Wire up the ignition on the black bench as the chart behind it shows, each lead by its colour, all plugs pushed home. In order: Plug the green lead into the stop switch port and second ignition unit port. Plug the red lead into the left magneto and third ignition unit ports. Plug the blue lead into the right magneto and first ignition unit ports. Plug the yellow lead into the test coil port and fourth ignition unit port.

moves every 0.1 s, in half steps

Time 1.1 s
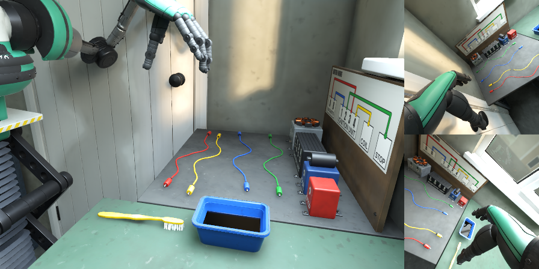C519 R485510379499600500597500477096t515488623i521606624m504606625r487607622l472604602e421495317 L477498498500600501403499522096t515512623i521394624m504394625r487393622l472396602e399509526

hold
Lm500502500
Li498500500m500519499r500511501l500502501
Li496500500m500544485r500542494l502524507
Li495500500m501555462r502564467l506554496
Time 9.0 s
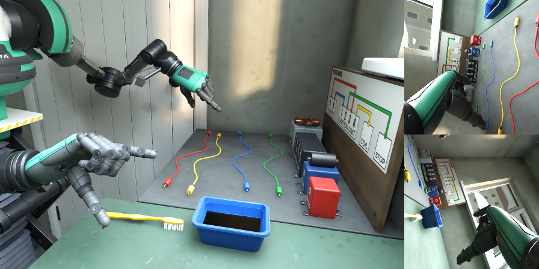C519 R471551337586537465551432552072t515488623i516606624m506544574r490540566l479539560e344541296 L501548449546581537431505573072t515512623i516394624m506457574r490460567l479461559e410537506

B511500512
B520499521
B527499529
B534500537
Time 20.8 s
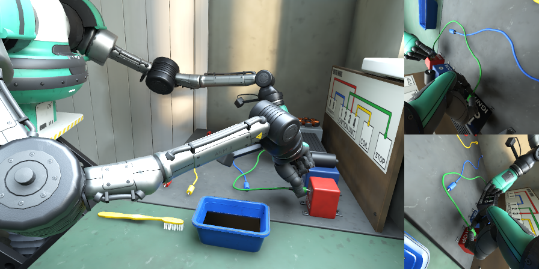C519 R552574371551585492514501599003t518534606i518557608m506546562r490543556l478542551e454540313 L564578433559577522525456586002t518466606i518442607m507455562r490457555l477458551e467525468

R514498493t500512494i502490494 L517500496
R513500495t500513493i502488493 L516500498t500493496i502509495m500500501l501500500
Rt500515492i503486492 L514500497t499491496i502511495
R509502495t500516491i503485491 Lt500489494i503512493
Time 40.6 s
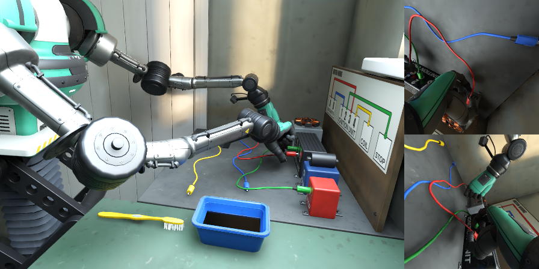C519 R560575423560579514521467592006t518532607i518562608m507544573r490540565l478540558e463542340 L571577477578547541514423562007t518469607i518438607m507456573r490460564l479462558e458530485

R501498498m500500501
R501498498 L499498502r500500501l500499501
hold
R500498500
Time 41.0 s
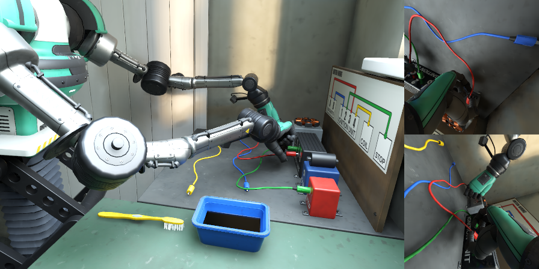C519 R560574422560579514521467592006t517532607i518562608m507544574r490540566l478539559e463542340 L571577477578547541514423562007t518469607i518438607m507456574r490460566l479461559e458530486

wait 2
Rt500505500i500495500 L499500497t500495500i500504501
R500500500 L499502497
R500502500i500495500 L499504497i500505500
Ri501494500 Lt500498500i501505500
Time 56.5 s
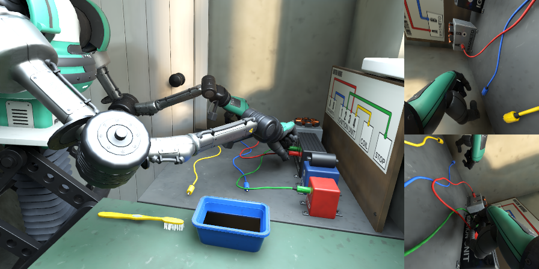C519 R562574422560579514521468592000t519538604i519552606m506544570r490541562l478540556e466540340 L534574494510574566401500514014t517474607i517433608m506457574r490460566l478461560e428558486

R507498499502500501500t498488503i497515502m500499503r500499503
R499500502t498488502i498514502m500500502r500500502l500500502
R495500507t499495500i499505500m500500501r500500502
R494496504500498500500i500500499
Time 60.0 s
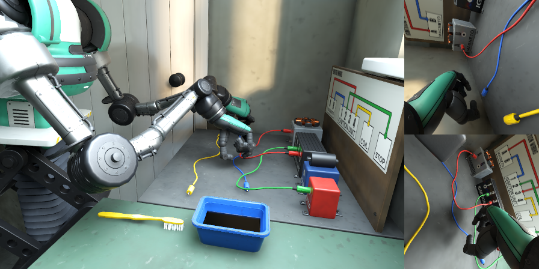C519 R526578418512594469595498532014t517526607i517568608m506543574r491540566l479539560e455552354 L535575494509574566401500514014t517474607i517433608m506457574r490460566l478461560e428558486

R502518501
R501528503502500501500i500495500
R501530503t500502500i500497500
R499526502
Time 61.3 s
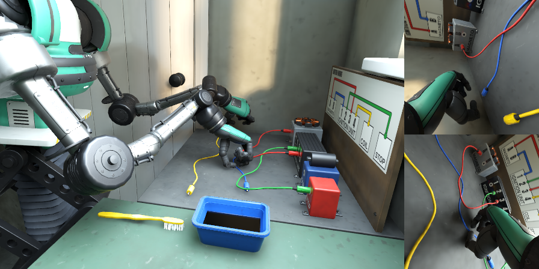C519 R526585419512594470595498532000t518536606i518557608m506543574r490541566l478540559e453553354 L535575494509574566401500514014t517474607i517433608m506457574r490460566l478461560e428558486

Rt500502500i501495500
Rt500503500i501495500
hold
Rt500503500i500496500
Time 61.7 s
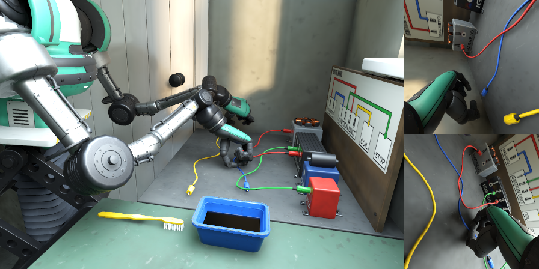C519 R526585419512595470595498532000t518539607i519552607m506543574r490540566l478540559e453553354 L535575494509574566401500514014t517474607i517433608m506457574r490460566l478461560e428558486

Rt500504500i500496500
hold
Rt500500499i500499500
Rt501508495i501493495m500501498r500500498l501500499
Rt502514491i503487491m500500497r500500497l501500497
Rt503519488i504483488m500500497
Rm500500497r500500497
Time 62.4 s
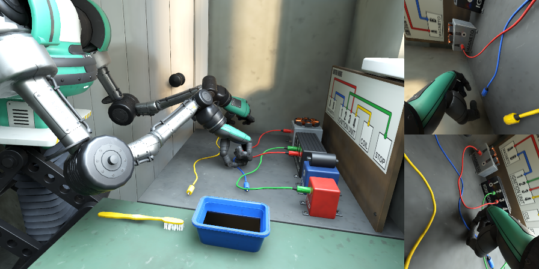C519 R526585419512595470595498532000t517540607i519551608m506543571r490540563l479540557e453553354 L535575494509574566401500514014t517474607i517433608m506457574r490460566l478461560e428558486

Rm500500497r500500497l501500498
R499504497m500500497l501500498
Rm500500497r500500497l500500498
Rm500500497l500500498
Rm500500497r500501497l500500498
R498498499m500500497r500501497l500501498
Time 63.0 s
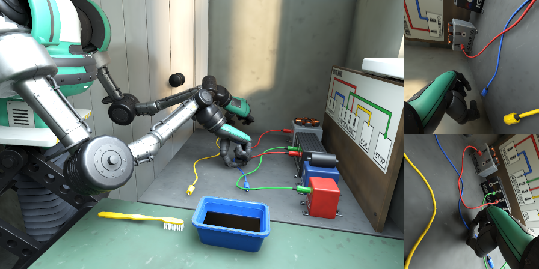C519 R526585419512594470595498532000t517540607i519552608m506543566r490540559l479540554e453553354 L535575494509574566401500514014t517474607i517433608m506457574r490460566l478461560e428558486

R496490500m500500497l500501498
R486474503500498500500m500501498r500501498
R475456507500496500500t502515490i503487490m500501498l500501499
R465442511500494500500t501510494i502491494l500501499
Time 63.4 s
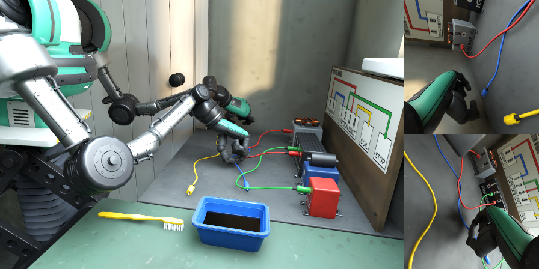C519 R524581419512594470595498532000t517540607i519551608m506544563r490541557l478541552e453553354 L535575494509574566401499514014t517474607i517433608m506457574r490460566l478461560e428558486

R461434516500494500500t501511493i502490493m500501499r500501499
R460430518500492500500t502513492i503488492
R463430517497492501500t502515490i503487490r499502499
R462438519497492501500t502516489i503485489e517490516
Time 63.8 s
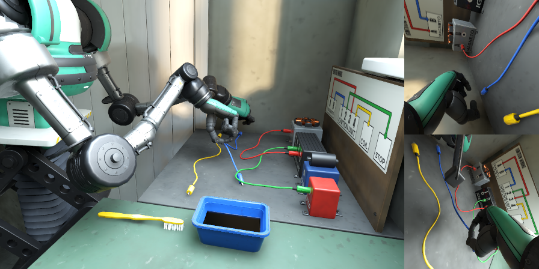C519 R517568423514594471593498537000t517540607i519551608m506545562r490542556l478542551e455552356 L535575494509574566401500514014t517474607i517433608m506457574r490460566l478461560e428558486

R462448519499492502500t503518488i504484488
R467464516500492500500t503517488
R475480513500494500500t502515490i503486490
R486492507t501511493i502490493
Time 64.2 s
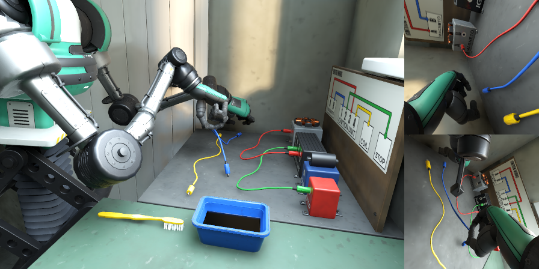C519 R509558426516594471590498543000t517540607i519551608m506545562r490543555l478542551e456551358 L535575494509574566401500514014t517474607i517433608m506457574r490460566l478461560e428558486

R495498502t501509494i502491494
hold
hold
hold
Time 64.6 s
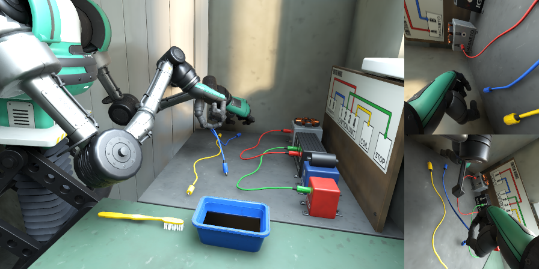C519 R508558427516594471590498543000t517539607i519551608m506545562r490543555l478542551e456551359 L535575494509574566401500514014t517474607i517433608m506457574r490460566l478461560e428558486

hold
hold
R495510502
R490522504
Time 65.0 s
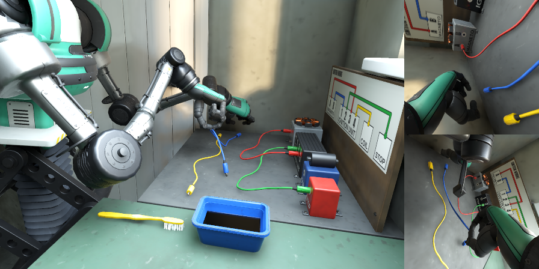C519 R508559427516594471590498543000t517539607i519551608m506545562r490543555l478542551e456552359 L535575494509574566401500514014t517474607i517433608m506457574r490460566l478461560e428558486

R484540508500502500500
R476554511500504500500
R469562517500504500500
R465562522
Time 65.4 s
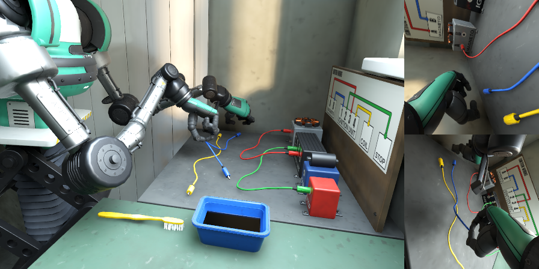C519 R503571430515594470591498541000t517539607i519551608m506545562r490543555l478542551e451555358 L535575494509574566401500514014t517474607i517433608m506457574r490460566l478461560e428558486

R463560526500502500500
R462554528
R468548525
R474538521
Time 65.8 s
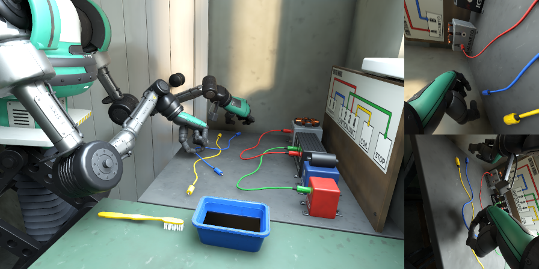C519 R496582435514594470592499540000t517539607i519551608m506545562r490543555l478542551e446557360 L535575494509574566401500514014t517474607i517433608m506457574r490460566l478461560e428558486

R484528513
R491516507
hold
R500502500
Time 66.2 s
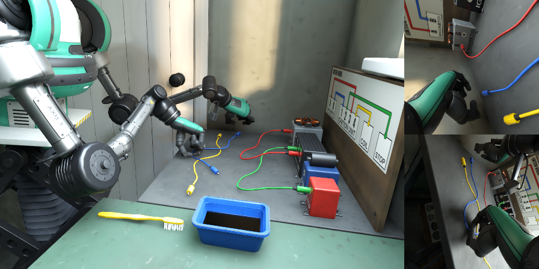C519 R494585437514594470592499540000t517539607i519551608m506545562r490543555l478542551e444558361 L535575494509574566401500514014t517474607i517433608m506457574r490460566l478461560e428558486

hold
hold
hold
Ri502492494m500500501 L500492500
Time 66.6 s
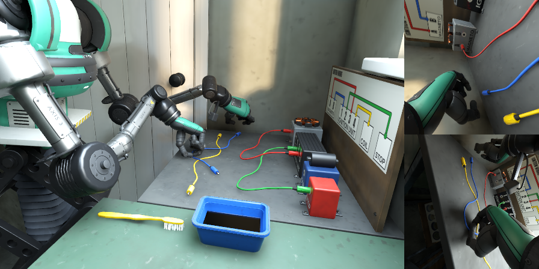C519 R494585437514594470592499540000t517539607i519551608m506545562r490543555l478542551e444558361 L535575494509574566401500514014t517474607i517433608m506457574r490460566l478461560e428558486

Rt501505496i501497496m500500502r500499502l500499501 L500484500501502503500
Rt500495499i499508499m500499507r500498506l501499503 L500472500501506507500
R500498500t500488501i498515500m500499510r500499506l501498507 L501464498501508509500
R500494500t500486501i498516501m500499508r500498508l501499505 L501458498502510510500
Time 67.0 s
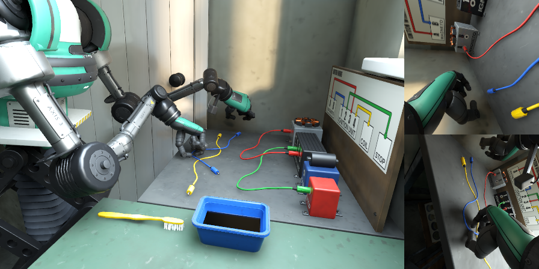C519 R494585437514594470592499540006t517532607i518562608m506544570r490542561l478540556e444558361 L535569494509574567402495518014t517474607i517433608m506457574r490460566l478461560e431557487

R500488500t500491500i499510500m500500505l500499502 L501460498503512512500
R500474500i500503500l500500502e512494503 L501470498503516514500
R501456498497498501500m500500502e519492506 L501482498503518512500
R502434494495496502500r500500501e525488513 L499496497502520510500
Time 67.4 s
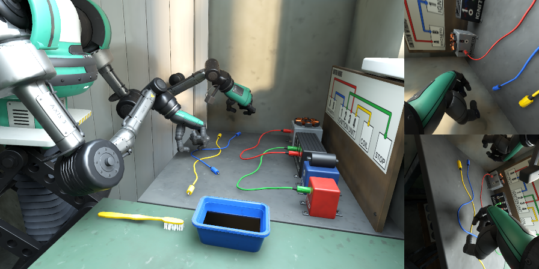C519 R494578436514594470591499541014t518526606i517568608m506544574r490540566l478540558e446557361 L535564494510573568405486529014t517474607i517433608m506457574r490460566l478461560e434555489

R506420490492492503500l501500501e530484517 L499506497501522507500
R516424478486488503500e536478508 L498510499499522502500
R524444464480486500500l501500501 L498516499499522497500
R532472449475482498500 L498522499497522492500
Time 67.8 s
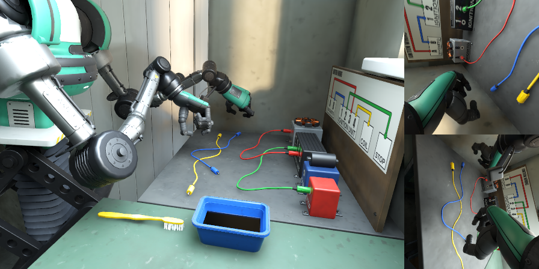C519 R498564431517591461587505549014t518526606i518568608m506544574r490540566l479539559e453554362 L535566493520573565411485544014t517474607i517433608m506457574r490460566l478461560e431555492

R538496436474480494500 L498528499494522489500
R541518428477480488500 L497532501494520489500
R539532432482480481500 L497534501492518488500
R533544442485480479500 L497534501494516489500
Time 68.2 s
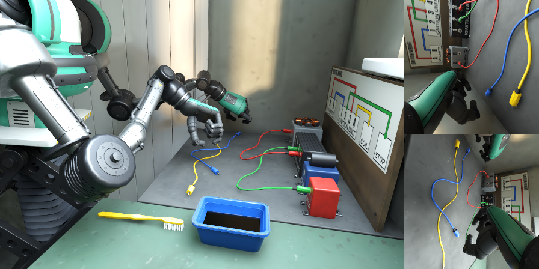C519 R507568416532581451580505560014t518526606i518568608m506544574r490540566l479540559e455551349 L536573493534574558417494556014t517474607i517433608m506457574r490460566l478461560e423556496

R524548454490482478500 L497530501493514491500
R516544468494488482500 L499524502494510493500
R508532482498492488500 L499516502498506495500
R503516493500496494500 L500508500499502497500
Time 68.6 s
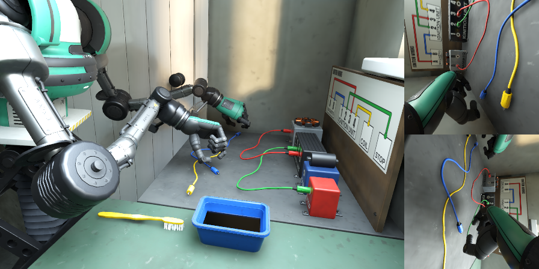C519 R510576411544575451575499566014t518526606i518568608m506544574r490540566l479540559e452550337 L535578493541574554421499561014t517474607i517433608m506457574r490460566l478461560e418557498

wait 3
R500500500
hold
L501500498
hold
L501500498
hold
hold
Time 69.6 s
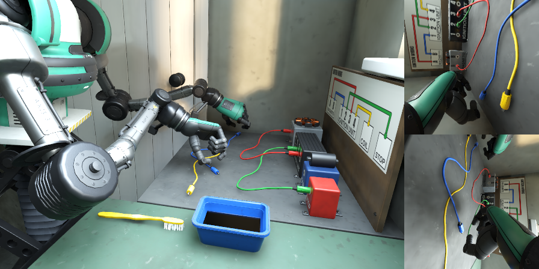C519 R510576411545575451575498566014t518526606i518568608m506544574r490540566l479540559e451550336 L536578493541574553421500561014t517474607i517433608m506457574r490460566l478461560e418557498

R501510503500502500500 L498510499
R500522504498504499500 L498522499500502500500
R500532504498506499500 L497532501
R500534504500506500500 L499534502
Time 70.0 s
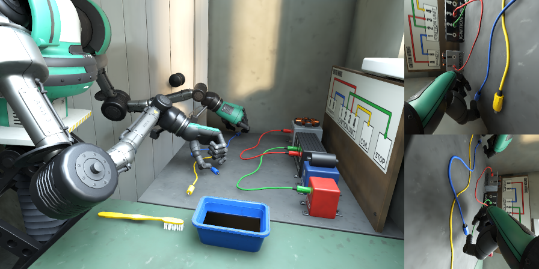C519 R510581411544574449577499564014t518526606i518568608m506544574r490540566l479540559e451551338 L535582493541574553421499562014t517474607i517433608m506457574r490460566l478461560e417557498

R499530502 L499530502
R498520499 L498520499
R500510500 L498510499
hold
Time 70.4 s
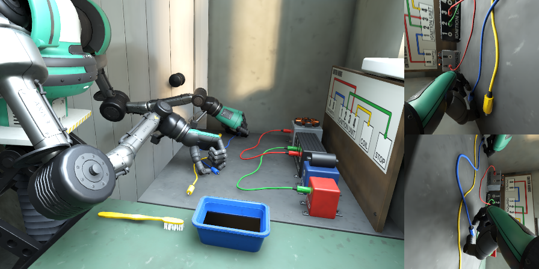C519 R510584411543575449578498563014t517526606i518567608m506544574r490540566l479540559e450552339 L535586493541574553421500562014t517474607i517433608m506457574r490460566l478461560e416558497

hold
Lt501500500
hold
Rt500505500i500495500 Lt501496500i500505500
Li501505500
Lt501496500i501505500
Ri501495500 Lt501497500i501505500
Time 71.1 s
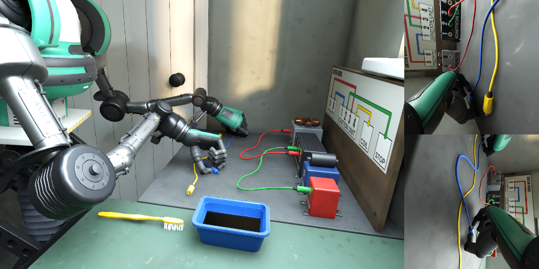C519 R510584412543575449577498563009t517530606i518564608m506544574r490540566l479540559e450552339 L535586493541574553422500562009t517471606i518436608m506457574r490460566l478461560e416558497

Li500505500
Rt501501500i501495500 Lt500498500i500505500
Rt500502500i500495500 Lt500497500i500505500
Rt500503500 Lt500497500i500505500
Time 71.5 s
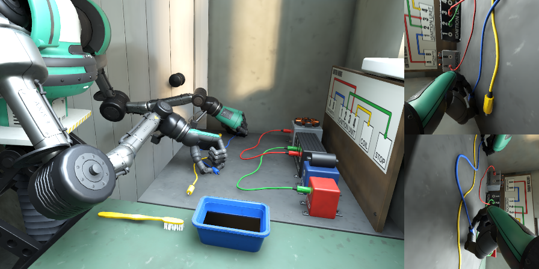C519 R510584412543575449577498563005t517532606i518560607m506544574r490540566l479540559e450552339 L535586493541574553422500562004t517468607i518441608m506457574r490460566l478461560e416558497

Rt500503500i500495500 Lt500499500i500503500
Rt501502499i501497499m500500499 Lt501495497i501506497m500500499r500500499l501500499
Rt502508495i502491495m500500497r500500497l500500498 Lt502488493i503511492m500500497r500500497l501500497
Rt502515491i503486491 Lt502483490i503516489
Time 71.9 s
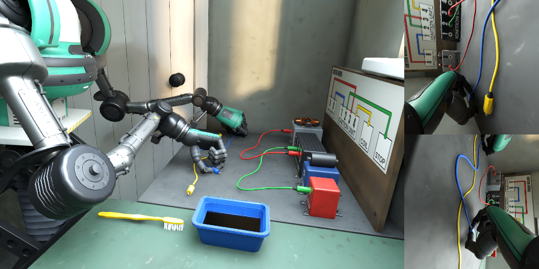C519 R510584412543575449577498563003t517533606i518558608m506544574r490540566l479540559e450552339 L535586493541574553421500562002t517466606i518443608m506457573r490460566l479461559e416558497

Rt502516491i503486491m500500497r500500497l500500497 Lt502484491m500500497r500500497
Rt502517491i503484491m500500497r500500497 Lt502483491i500516490m500500497r500500497l501500498
Rm500500497r500500497l501501498 Lm500500497l501499498
Rm500500497r500500497l501501498 Lm500500497r500500497l501499498
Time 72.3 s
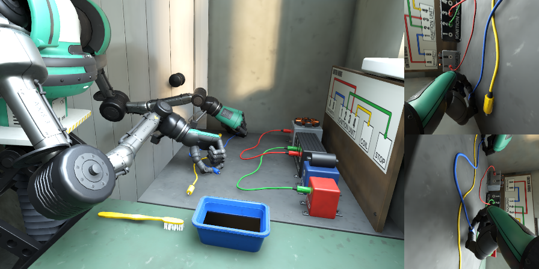C519 R510584412543575449577498563002t517534606i518558607m506544570r490540562l479540556e450552339 L535586493541574553422500562001t517466606i520443608m506456569r490460562l479461556e416558497

Rt503517490m500500497r500500497l501501498 Li503517489m500500497l500500498
R499502497 L502500501t503483490m500500497r500499497l500500498
R499500497m500500497r500501497l500500498 L502496501504502502500
R501496498497500501500 L503488499507504505500m500500497r500499497l500499498
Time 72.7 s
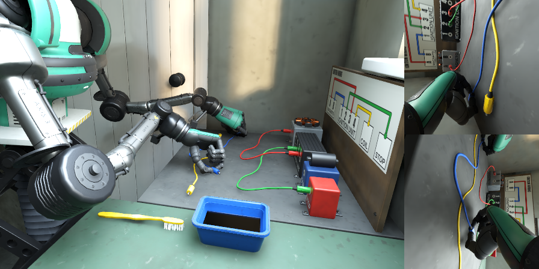C519 R510584412543575449577498563002t517534606i518557607m507544566r490540559l479541553e450552339 L535586493541574553422499562001t518466607i518443608m506456565r490459558l479460553e416557498

R501492498497498503500m500500497r500501498l500500498e511494500 L503478497510504508500t502487492i503513492m500499498
R504482502497498503500t502514492i502488493m500501498r500501498l500501498 L508472492514506513500t501491495i502509495m500499498r500499498l500499498
R508476501495496507500t501509495i501492496m500501498 L511468489522508516500t501492496i502508496
R512468503492494508500t501508496i500493496r500501499 L514466487526510520500m500499499r500499499l500499499
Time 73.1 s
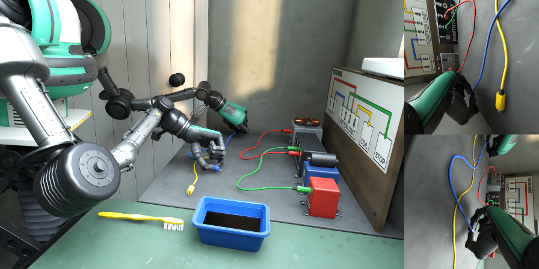C519 R510582411542574448577501564001t517534606i522557608m507544563r490541557l478541551e452551339 L536582492539572558424489564002t518466606i519443608m506456563r490458556l478459551e422556499

R516464503489492511500r500502499 L517466485528512521500r499499499
R522460505486490512500 L518466484530512521500
R526458505485490515500 L518466484530512521500
R528460505485488515500 L519468482530512521500
